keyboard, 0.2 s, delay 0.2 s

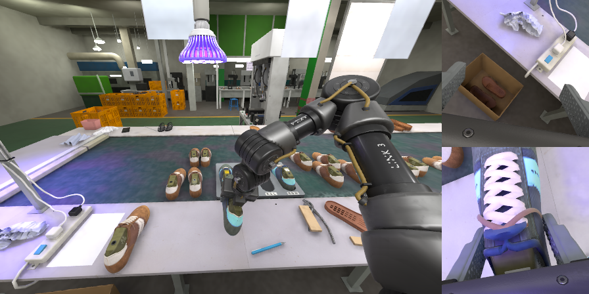R 42 418 409, -17 89 43, 98 20 -1, 62. L -621 306 46, -41 62 66, 82 -6 57, 110. Base. Head -24 26. Camera 578, 0 44 90, 100 0 0

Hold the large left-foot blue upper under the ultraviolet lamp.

R> a8 r31 w10 i2 e2 j8 x9
